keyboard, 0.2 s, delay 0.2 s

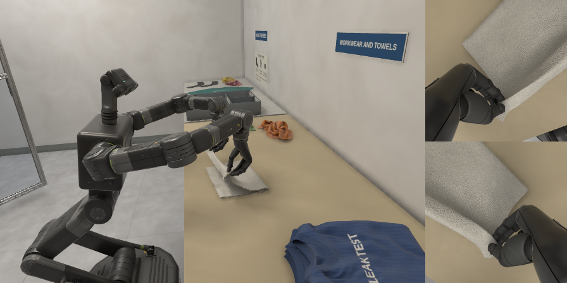R 38 542 1018, -62 77 -18, 73 64 22, 0, tips 16 42 123, 16 60 126, 4 55 126, -13 50 122, -27 52 110. L -34 552 1264, -61 79 -10, -78 -62 -13, 0, tips 15 -39 125, 21 -54 126, 5 -54 126, -12 -47 121, -28 -49 109. Base. Camera 1458, -2 37 93, 100 6 0

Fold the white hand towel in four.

R> f14 s1 x1 L> f14
